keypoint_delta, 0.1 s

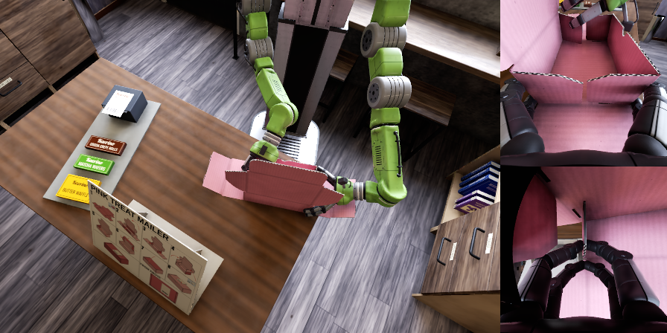R 24 806 351, -43 49 -76, 87 0 -49, 0, tips 18 -5 145, 18 7 145, -18 6 145, -18 -3 145. L 233 853 345, -89 42 18, 20 1 98, 126, tips 19 84 139, 18 -84 139, -18 -82 141, -18 85 140. Base. Camera 880, 3 89 46, 100 -3 0

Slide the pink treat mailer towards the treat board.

R501508508499502501499502501t500530479i498457466m500459467r500542465 L500503507501502500500503501t500487505i500521508m500524508r500471509 B500500500
